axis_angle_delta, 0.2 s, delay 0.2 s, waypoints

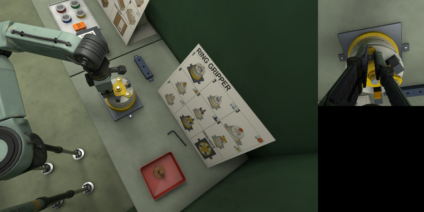R 536 131 129, 0 0 -100, 7 100 0, 10. Base. Camera 537 -190 760, 24 27 -93, 90 -42 11

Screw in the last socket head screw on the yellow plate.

position: 0.0 -0.1 0.1; rotation: -0.02 -0.01 -1.00 17.2; gripper: 0.0
base: 0.0 0.0 -0.1
